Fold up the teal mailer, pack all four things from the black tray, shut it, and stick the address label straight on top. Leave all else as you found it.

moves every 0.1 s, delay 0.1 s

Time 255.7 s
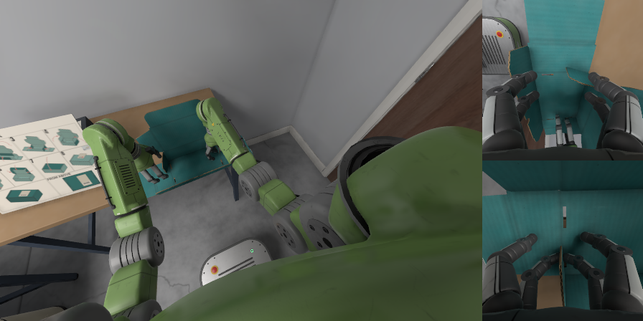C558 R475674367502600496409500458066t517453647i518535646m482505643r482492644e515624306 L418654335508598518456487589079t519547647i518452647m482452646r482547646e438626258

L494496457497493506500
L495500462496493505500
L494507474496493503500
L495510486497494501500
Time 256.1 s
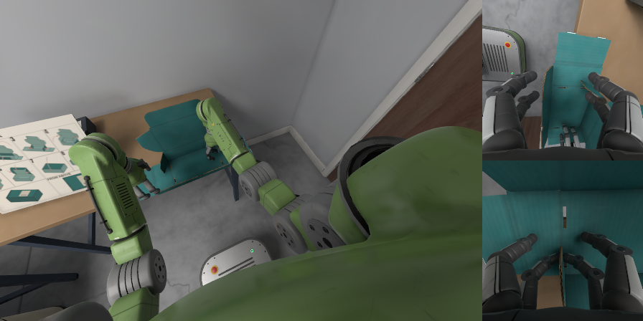C558 R475674367502600496409500458066t517453647i518535646m482505643r482492644e514624306 L414651317496599516448484584079t519547647i518452647m482452646r482547646e442626245

hold
hold
hold
hold
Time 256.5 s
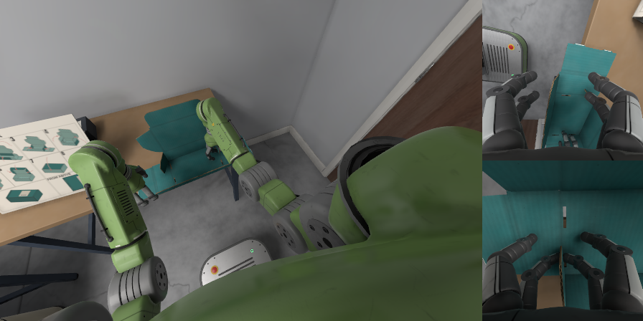C558 R475674367502600496409500458066t517453647i518535646m482505643r482492644e515624306 L413653313494599514444485581079t519547647i518452647m482452646r482547646e443627242

hold
L501501501
L501502502
L501501502
hold
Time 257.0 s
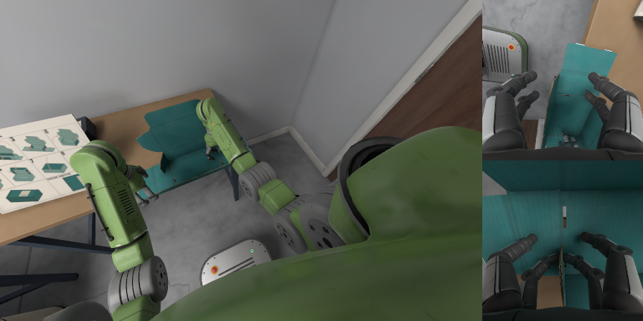C558 R475674367502600496409500458066t517453647i518535646m482505643r482492644e514624306 L413653313494599513444486582079t519547647i518452647m482452646r482547646e443627242

L501500501
hold
L500507501498500499500
L500525502494500497500e498501505
L499540504491500496500e497501508
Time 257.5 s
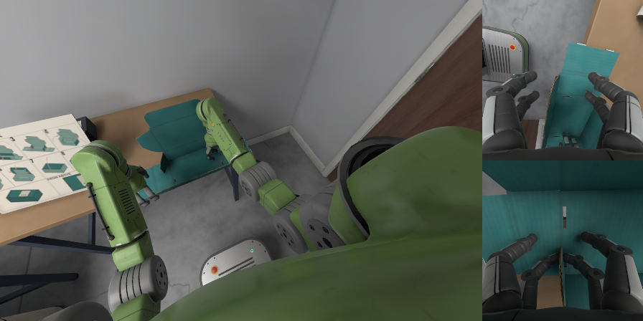C558 R475674367502600496409500458066t517453647i518535646m482505643r482492644e514624306 L413656313495599511444488582079t519547647i518452647m482452646r482547646e443627243

L498541507491500496500e495504512
L496532512493500497500e493504517
L492517519
L489503524
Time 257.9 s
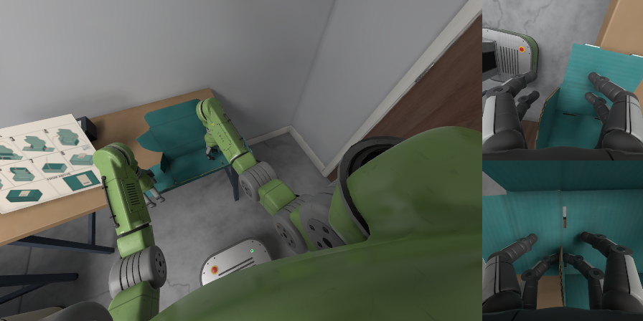C558 R475674367502600496409500458066t517453647i518535646m482505643r482492644e515624306 L411671317501600498443502582079t519547647i518452647m482452646r482547646e440628248

L489496526501500500500
L491493525502500498500
L496491525505502493500
L503491524507505490500
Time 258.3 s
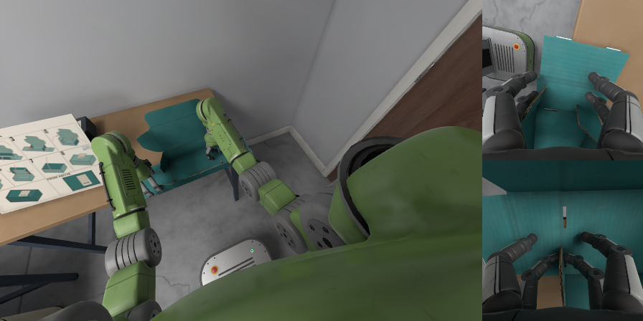C558 R475674367502600496409500458066t517453647i518535646m482505643r482492644e514624306 L407670328504600500444502583079t519547647i518452647m482451646r482547646e436626258

L514494521507508491500
L524497519506509493500m500502500
L531499518504508495500
L533500517503506498500
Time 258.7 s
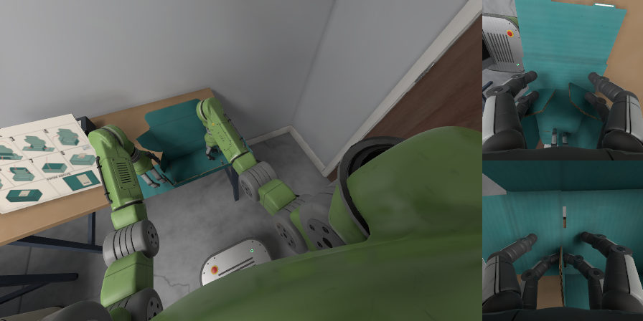C558 R475674367502600496409500458066t517453647i518535646m482505643r482492644e515624306 L413667336516598507453501588079t519547647i518452647m482452646r482547646e433624263

L530500515501503500500
L526499512500501501500m500500501
L524499512500500502500
L521500510499500502500r500502500
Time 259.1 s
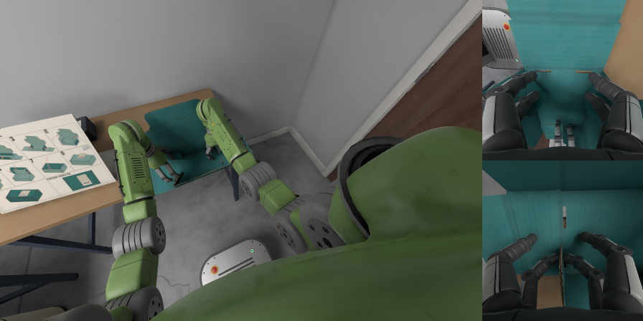C558 R475674367502600496409500458066t517453647i518535646m482505643r482492644e515624306 L427667342517598508458500591079t519547647i518452647m482453647r482547647e437625266

L512500506
Lm500499500
Lr500502500
L494501497
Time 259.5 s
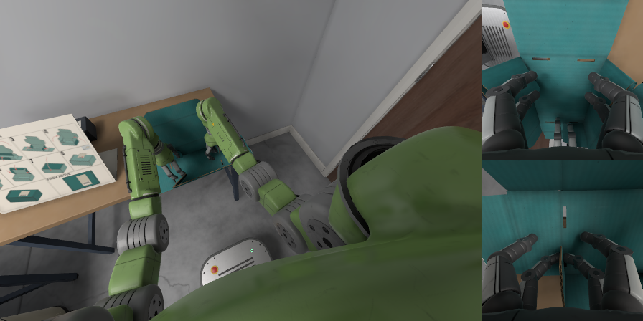C558 R475674367502600496409500458066t517453647i518535646m482505643r482492644e514624306 L431667344516598507458500591080t519548647i518452647m482453647r482547647e439625268

L478503490501500498500m500498499r500502500
L463504483502500498500r500502500
L457501480502500501500
L458498479501499505500
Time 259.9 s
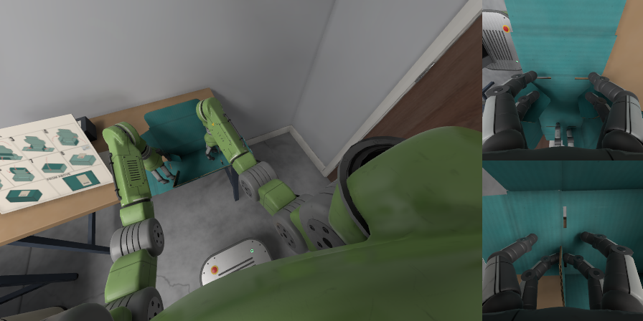C558 R475674367502600496409500458066t517453647i518535646m482505643r482492644e514624306 L422668340518598509458499591080t519548647i518452647m482452647r482548647e436626265

L462495476503499509500r500499500
L467495472505498512500m500501500
L474497470507496513500
L481500472508493512500
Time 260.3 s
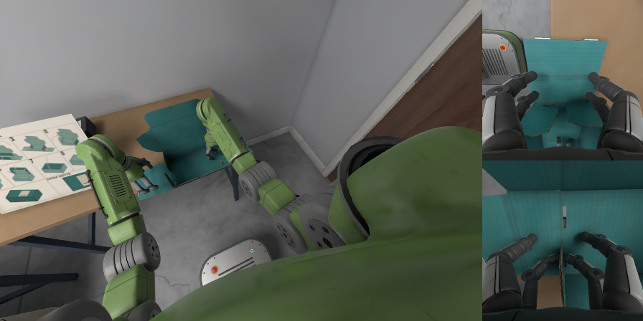C558 R475674367502600496409500458066t517453647i518535646m482505643r482492644e515624306 L403666328504599516457487589079t519547647i518452647m482452646r482549647e434628256

L489504475509490509500
L494507478510488507500
L496507479511486506500
L497507479511486505500
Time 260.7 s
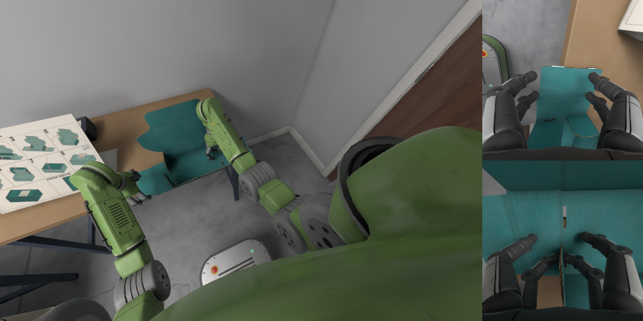C558 R475674367502600496409500458066t517453647i518535646m482505643r482492644e515624306 L397668318488594530446468578079t519547647i518452647m482452646r482548647e441636240

L497508479511486505500
L496509481510487505500
L496512488508490504500
L496515497505494503500
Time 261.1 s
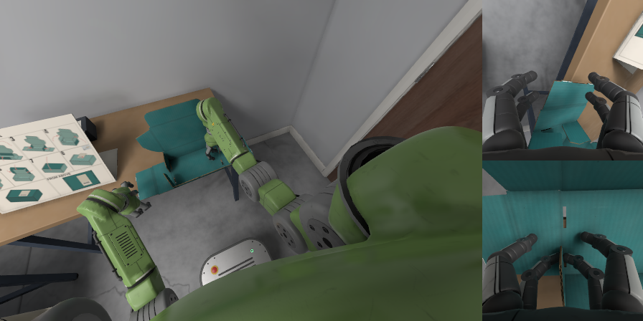C558 R475674367502600496409500458066t517453647i518535646m482505643r482492644e514624306 L395670310475588541436454561079t519547647i518452647m482452646r482548647e451641224

L494515508
L492512516501499501500
L491506521
L493502519
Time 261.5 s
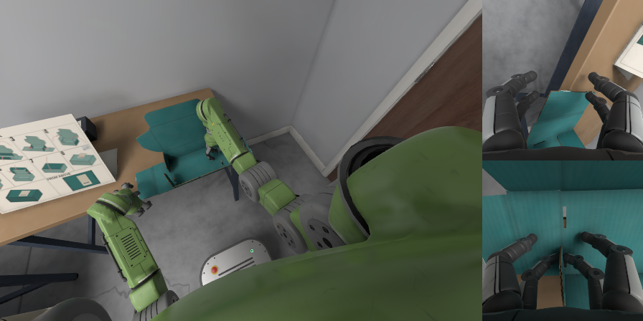C558 R475674367502600496409500458066t517453647i518535646m482505643r482492644e514624306 L392676313470585544434449555079t519547647i518452647m482452646r482548647e452643223

L496500511
L499500504
hold
hold
R503514498 L501488501500500499500
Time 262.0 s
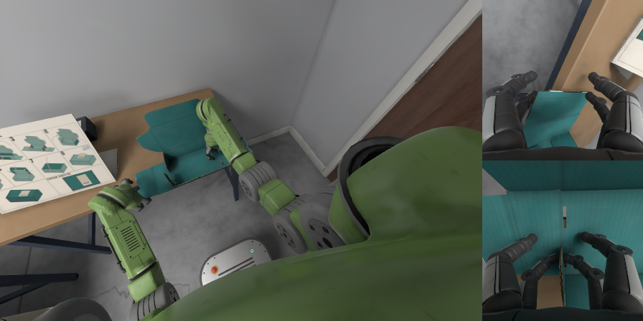C558 R475674367502600496409500458066t517453647i518535646m482505643r482492644e514624306 L390676317470585544434449555079t519547647i518452647m482452646r482548647e449644227

R503516498 L502476502
R503517498 L504472503500500498500
R503519498i500502501 L506472504501499496500
R503521498i500503502 L509472506501498495500
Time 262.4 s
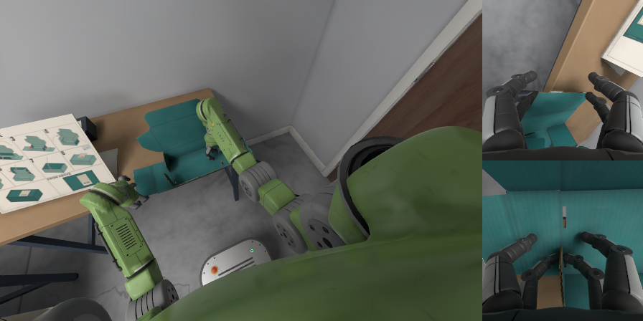C558 R475674367502600496409500458066t517452647i518535646m482505643r482492644e514624306 L391670317471585544433449554079t519547647i518452647m482452646r482548647e448642230

R504522499i500502502 L513473508501498494500
R504522499i500501502 L518477510501498492500
Ri500500502 L522483512501499492500
Ri500499502 L525490513501503494500
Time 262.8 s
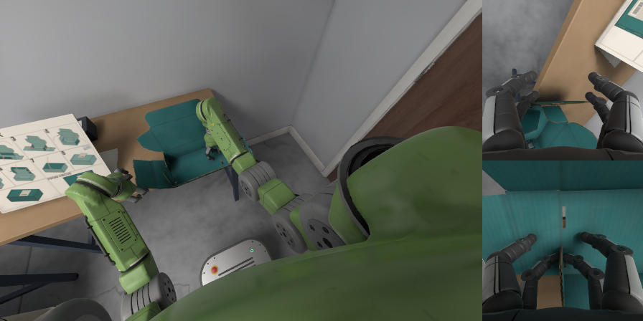C558 R474674368502600496409500458067t517452647i518534645m482505643r482492644e514625307 L396658320477586545428453551079t519547647i518452647m482452646r482548647e445639234

L527495513500506497500
L528497511500508499500
L527498508500510501500m500499501
L526498503500512503500
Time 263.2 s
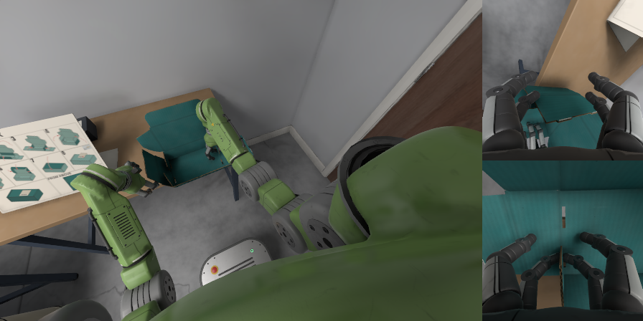C558 R474674368502600496409500458067t517451647i518534645m482505643r482492644e514625307 L408653324486587548429457556079t519547647i518452647m482453646r482548647e446638235

L526497501500512504500
L525497500500512505500
L524497500501511505500
L524498501501509505500m500500499
